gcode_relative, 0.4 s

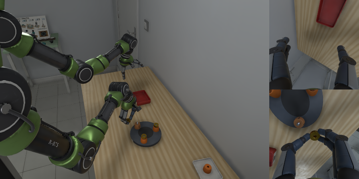R 499 133 97, -9 -4 -100, -92 -38 9, 17, tips 0 -18 145, 12 18 146, -12 16 146. L 688 443 196, 45 16 -88, -89 4 -45, 126, tips 0 75 145, 12 -74 147, -12 -74 147. Base. Camera 204 -535 817, 37 73 -58, 89 -46 -2

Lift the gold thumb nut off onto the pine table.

T1 G91 G1 X-31.5 Y3.5 Z-33.2 A0.4 B-0.9 C0.2 S2.4
T1 M100 (thumb) 0.0 -1.1 0.5
T1 M100 (middle) 0.0 1.2 0.2
